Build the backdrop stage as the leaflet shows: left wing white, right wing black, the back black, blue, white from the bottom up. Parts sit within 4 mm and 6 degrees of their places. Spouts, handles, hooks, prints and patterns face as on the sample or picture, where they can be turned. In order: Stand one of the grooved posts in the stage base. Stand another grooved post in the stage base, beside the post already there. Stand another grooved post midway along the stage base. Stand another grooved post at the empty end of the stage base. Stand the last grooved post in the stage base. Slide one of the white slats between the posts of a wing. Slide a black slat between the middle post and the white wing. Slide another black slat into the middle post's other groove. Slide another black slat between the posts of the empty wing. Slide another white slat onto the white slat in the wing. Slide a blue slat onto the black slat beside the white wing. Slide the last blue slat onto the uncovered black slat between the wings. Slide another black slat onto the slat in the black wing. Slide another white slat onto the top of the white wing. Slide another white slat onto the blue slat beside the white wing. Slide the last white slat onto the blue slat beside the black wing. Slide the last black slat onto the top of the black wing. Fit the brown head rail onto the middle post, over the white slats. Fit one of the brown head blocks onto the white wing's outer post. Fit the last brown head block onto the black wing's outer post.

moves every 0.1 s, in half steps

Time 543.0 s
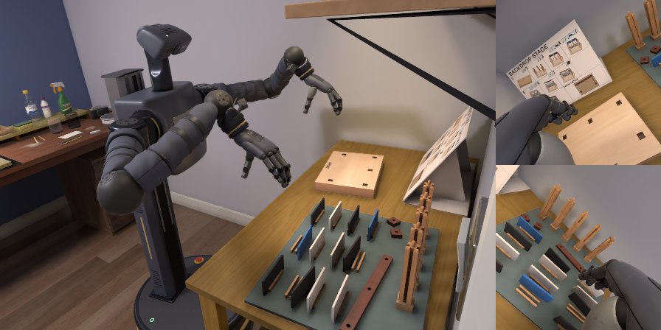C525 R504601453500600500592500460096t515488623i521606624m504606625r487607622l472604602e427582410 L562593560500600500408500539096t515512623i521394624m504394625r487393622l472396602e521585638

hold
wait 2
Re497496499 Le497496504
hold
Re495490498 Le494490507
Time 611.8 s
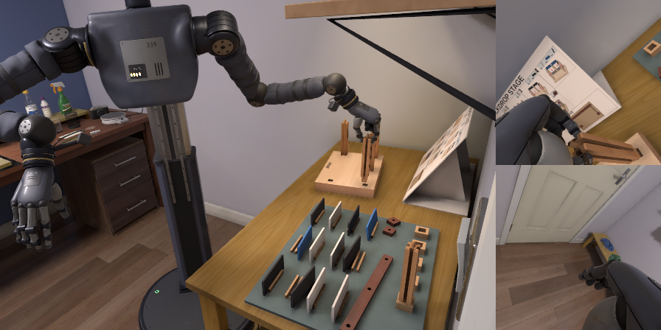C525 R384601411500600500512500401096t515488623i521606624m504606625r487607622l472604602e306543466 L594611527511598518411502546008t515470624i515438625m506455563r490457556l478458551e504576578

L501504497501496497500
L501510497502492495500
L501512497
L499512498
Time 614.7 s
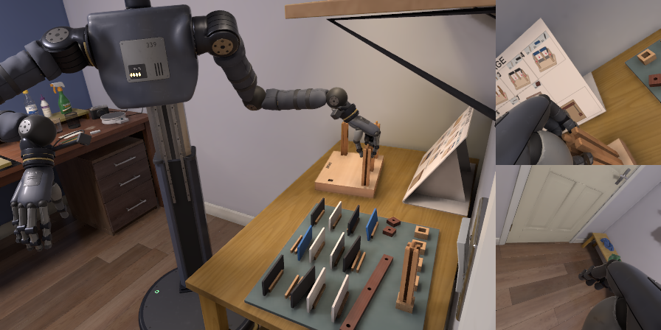C525 R384601411500600500512500401096t515488623i521606624m504606625r487607622l472604602e306543466 L595624527504600498410504543008t516470624i515438625m506455563r490457556l478458551e501579576

L498502505
hold
L500502504
hold
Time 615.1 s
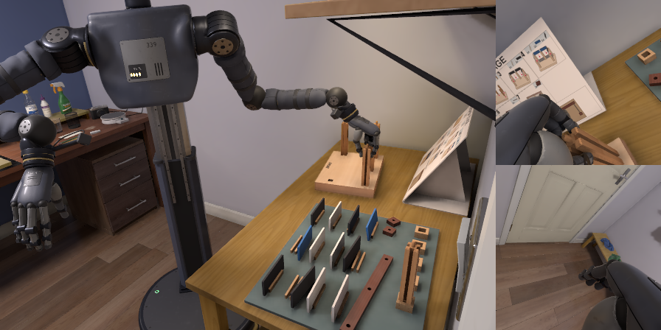C525 R384601411500600500512500401096t515488623i521606624m504606625r487607622l472604602e306543466 L595624527504600498410504543008t516470624i516438625m506455563r490457556l478458551e501579576

hold
Lt500485495i502515495
L500500500t500495499i501505499
L500498500t500501500i500499500
L501494502t500502500i500498500
L500478500t500503500i500498500
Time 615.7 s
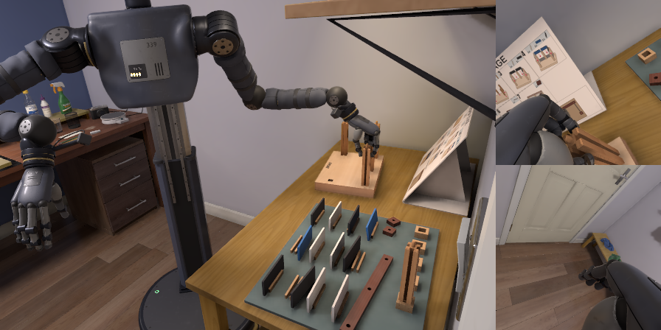C525 R384601411500600500512500401096t515488623i521606624m504606625r487607622l472604602e306543466 L595624528503600499410504543012t516472624i515435626m506455563r490457556l478458551e501579577

L500456500t500504500i500497500
L499430498t500512500i500488500m500502503r500501502l501502502
L498414492t499514500i499486500m500502507r500502506l500501503
L495422467t499510500i500489500m500502508r500500505l501502506
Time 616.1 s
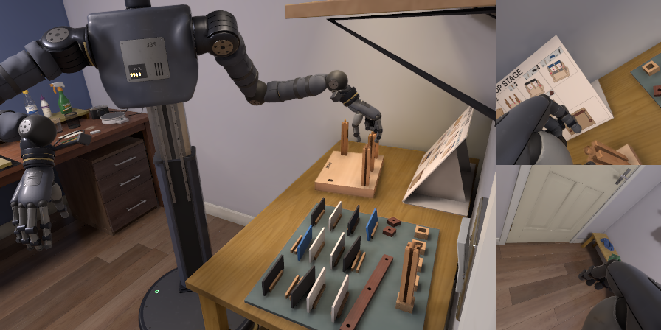C525 R384601411500600500512500401096t515488623i521606624m504606625r487607622l472604602e306543466 L594608526504600499410504543029t515484624i515423626m506457568r490459560l478460554e504575579

L493442437500502500500m500500506r500501503
L489466410501504502500i500498500m500499504r500500502l500500503
L486486394501506502500m500499503r500500502l500500502
L485498388501506502500r500500502l500500502
